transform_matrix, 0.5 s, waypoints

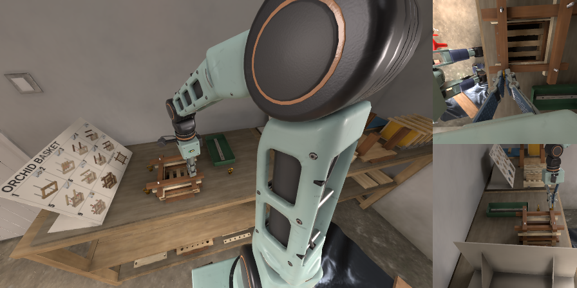R 401 131 163, 0 0 -100, 97 24 0, 5. Base. Camera 3 117 630, 75 -17 -64, -22 -98 0
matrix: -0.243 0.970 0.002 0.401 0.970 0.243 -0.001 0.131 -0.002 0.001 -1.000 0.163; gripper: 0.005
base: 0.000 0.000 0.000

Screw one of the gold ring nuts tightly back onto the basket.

matrix: 0.649 0.761 0.000 0.400 0.761 -0.649 -0.002 0.130 -0.002 0.002 -1.000 0.162; gripper: 0.041
